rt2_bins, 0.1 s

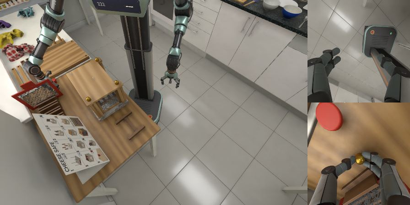R 321 -567 819, 0 0 -100, -8 100 0, 13, tips 0 -15 144, 12 15 146, -12 15 145. L 115 289 829, 0 0 -100, 1 -100 0, 90, tips 0 54 145, 12 -53 147, -12 -53 147. Base. Camera 816 324 1734, -50 -12 -86, -20 98 -2

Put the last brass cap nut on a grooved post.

0 128 126 140 127 127 127 255 128 128 128 128 128 128 128 128 128 128 128 128 128 128 128 73 128 128 128 128 128 128 128 128 128 128 128 128
